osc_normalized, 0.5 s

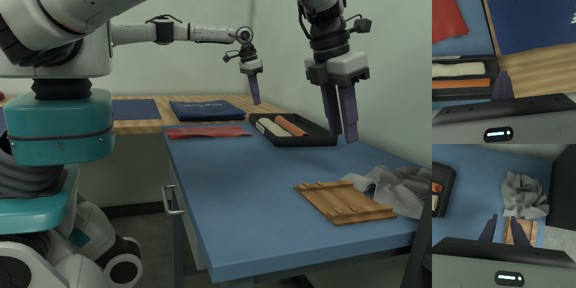R 601 -252 932, 34 -2 -94, -5 -100 0, 38. L 679 321 899, 27 -2 -96, 6 100 0, 0. Base. Camera 163 -715 1087, 30 90 -31, 95 -31 3

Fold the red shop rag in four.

[0.000, 0.000, 0.000, 0.000, 0.000, 0.000, 0.40, 0.009, -0.001, -0.239, 0.000, 0.000, 0.000, 1.00, 0.000, 0.000, 0.000]
